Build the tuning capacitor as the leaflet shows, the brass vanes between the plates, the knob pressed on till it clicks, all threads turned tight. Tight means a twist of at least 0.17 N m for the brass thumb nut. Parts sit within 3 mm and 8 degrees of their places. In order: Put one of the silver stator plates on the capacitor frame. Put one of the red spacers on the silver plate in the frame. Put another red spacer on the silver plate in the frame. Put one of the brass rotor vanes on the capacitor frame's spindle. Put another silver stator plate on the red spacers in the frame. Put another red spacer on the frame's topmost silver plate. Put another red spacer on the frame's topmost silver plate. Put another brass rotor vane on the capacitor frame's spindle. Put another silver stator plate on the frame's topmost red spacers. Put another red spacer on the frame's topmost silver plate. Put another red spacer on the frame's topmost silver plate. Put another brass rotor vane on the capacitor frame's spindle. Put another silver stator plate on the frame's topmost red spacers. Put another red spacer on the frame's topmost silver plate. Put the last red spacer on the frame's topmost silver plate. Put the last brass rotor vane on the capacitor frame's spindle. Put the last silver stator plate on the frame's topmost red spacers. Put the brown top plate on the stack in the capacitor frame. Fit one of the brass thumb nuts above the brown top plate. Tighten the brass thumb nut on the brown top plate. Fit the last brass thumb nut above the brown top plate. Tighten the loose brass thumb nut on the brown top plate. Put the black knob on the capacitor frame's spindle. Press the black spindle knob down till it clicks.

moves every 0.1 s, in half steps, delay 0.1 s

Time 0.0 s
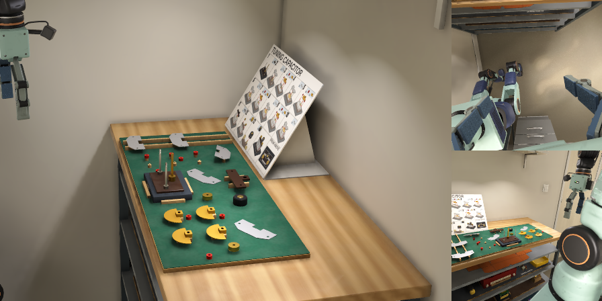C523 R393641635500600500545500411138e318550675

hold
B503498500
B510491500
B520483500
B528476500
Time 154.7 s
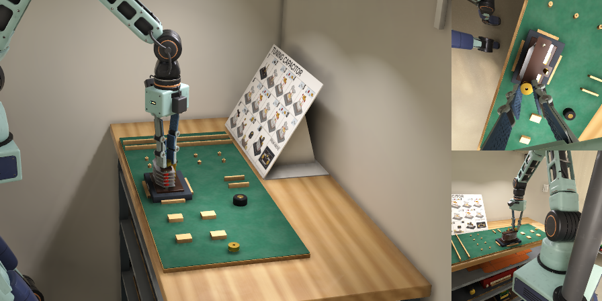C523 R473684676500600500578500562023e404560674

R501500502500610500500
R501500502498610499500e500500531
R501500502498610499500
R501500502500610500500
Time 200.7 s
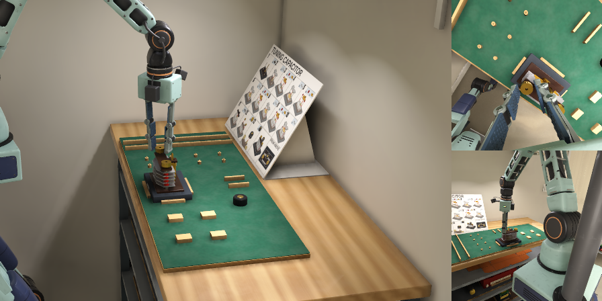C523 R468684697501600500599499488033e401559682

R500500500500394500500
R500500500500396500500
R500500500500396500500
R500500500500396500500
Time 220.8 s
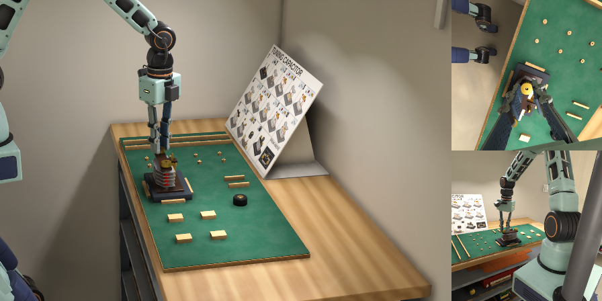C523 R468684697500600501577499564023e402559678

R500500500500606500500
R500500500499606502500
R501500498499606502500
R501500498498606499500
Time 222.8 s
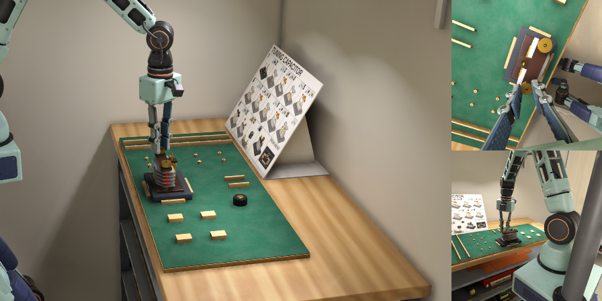C523 R468684697500600499423500437023e398560697

R498498499499606502500
R500498500499606502500
R500498500498608499500
R500498500498604499500
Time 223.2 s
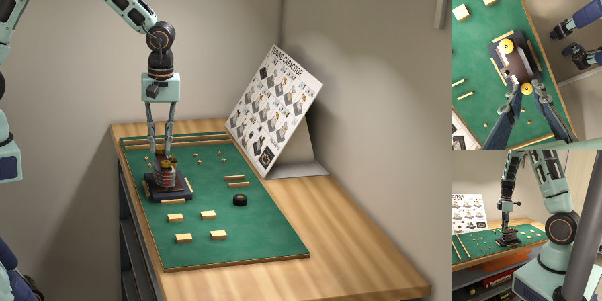C523 R468684697499600500401500511023e398561702

R500498500500604500500
R500498500500606500500
R500498500498606499500
R500498500498606499500
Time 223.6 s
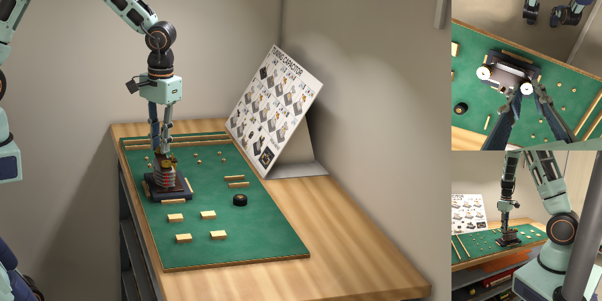C523 R468684697499600500438499578023e397563708

R501498498498606499500
R501498498500582500500
R501498498500542500500
hold
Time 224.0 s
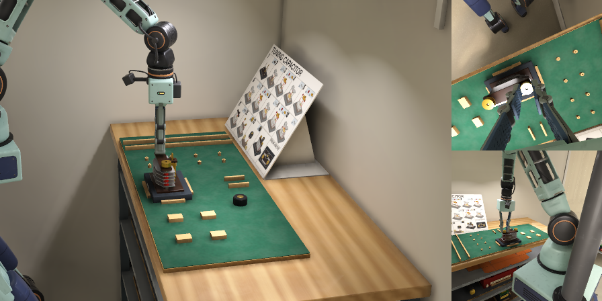C523 R468684697500600501499499600023e396566714

hold
R501498498498498499510
hold
R500498500500500500500
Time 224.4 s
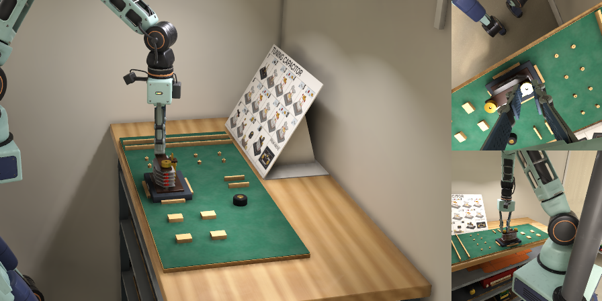C523 R468684697500600500500500600028e396566714

hold
R500502500500492500500
R500502500500456500500
R498500499500416500500
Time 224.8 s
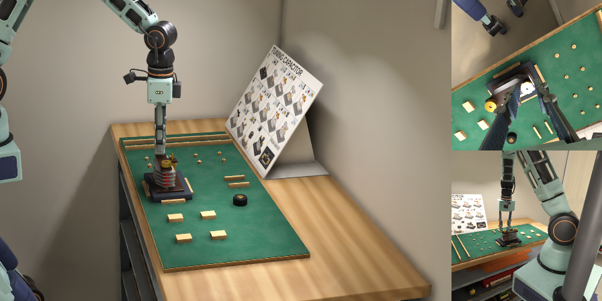C523 R468684697500600500493500600033e396565713

R498498499500398500500
R500500500500394500500
R500500500499394502500
R500500500499394502500
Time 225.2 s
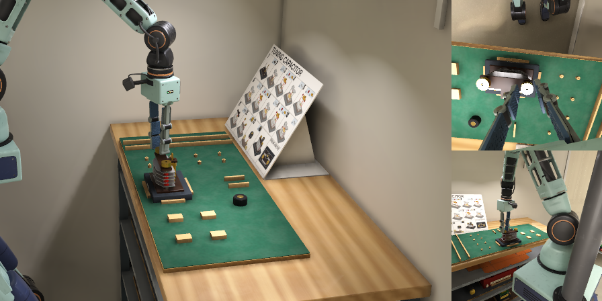C523 R468684697500600500427500569033e397562706

R500500500502394501500
R500500500502396501500
R500500500500394500500
R501500502500394500500
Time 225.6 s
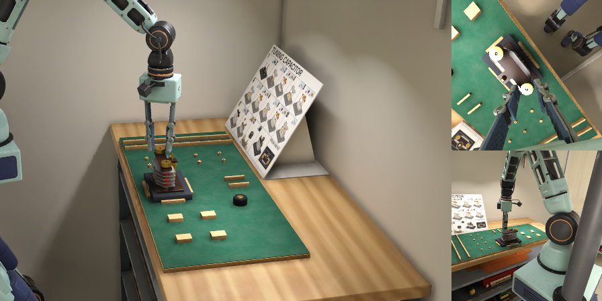C523 R468684697500600499400500497033e398561699

R500500500500394500500
R501500498502396501500
R500498500501396502500
R500498500500394500500
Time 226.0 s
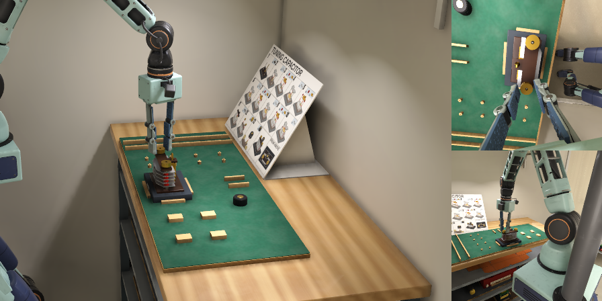C523 R468684697500600499432500426033e399560694

R499500502500394500500
R498500499500394500500
R500500500500396500500
R500500500500396500500
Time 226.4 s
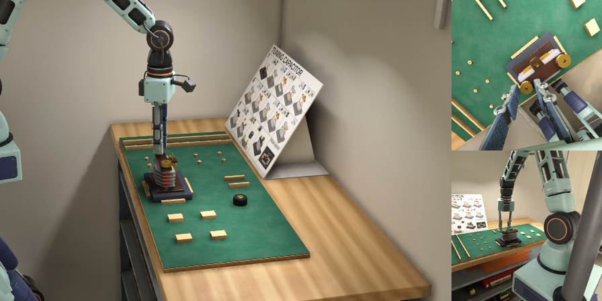C523 R468684697501600499515499401033e399559689

R500500500500396500500
R500500500499394502500
R500500500499394502500
R500502500502394501500
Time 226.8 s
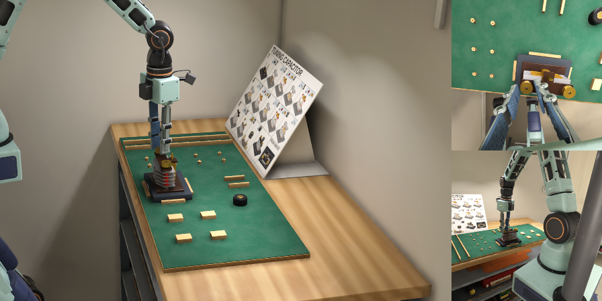C523 R468684697501600499574499433033e400559685

R500500500502394501500
R500500500500394500500
R500500500500394500500
R500500500500394500500
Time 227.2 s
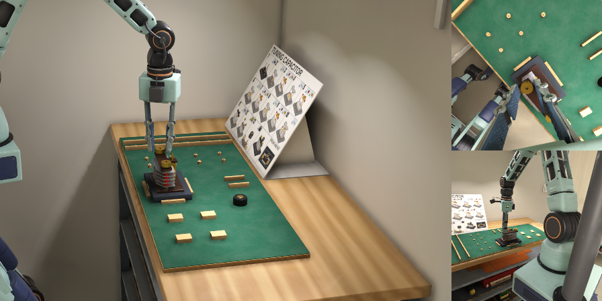C523 R468684697500600500600500506033e401559681

R500500500500396500500
R500500500500402500500
R500500500502438501500
hold
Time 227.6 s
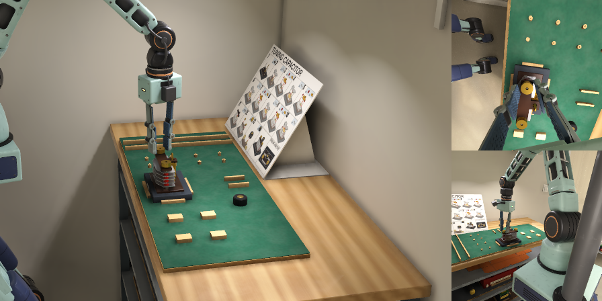C523 R468684697500600500570500571033e402559677

R500500500500498500500
R500500500500500500485
hold
R500500500
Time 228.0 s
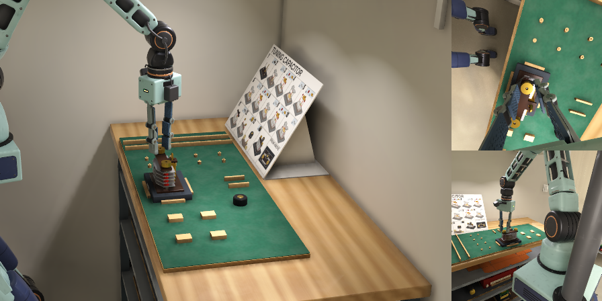C523 R468684697500600500567500574031e402559677

hold
hold
hold
R500500500500508500494
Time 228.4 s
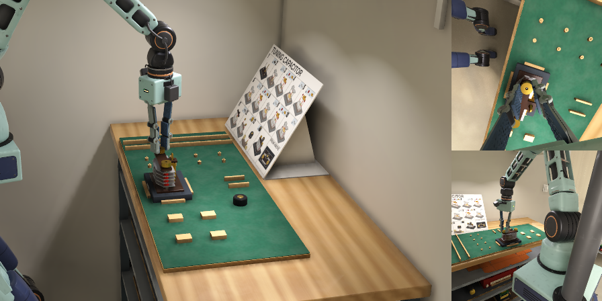C523 R468684697500600501567500574023e402559677

R500500500500544500500
R500500500498584499500
R500500500498604499500
R500500500500604500500
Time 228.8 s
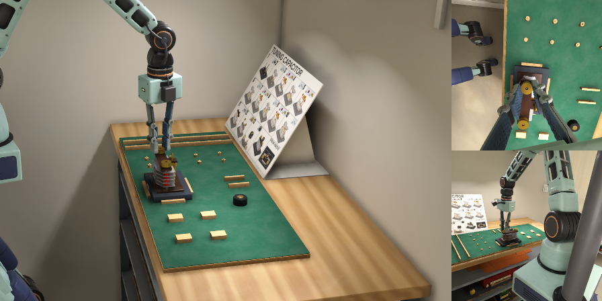C523 R468684697501600500592499539023e401559680

R500500500500604500500
R500500500500606500500
R500500500500606500500
R500500500500606500500
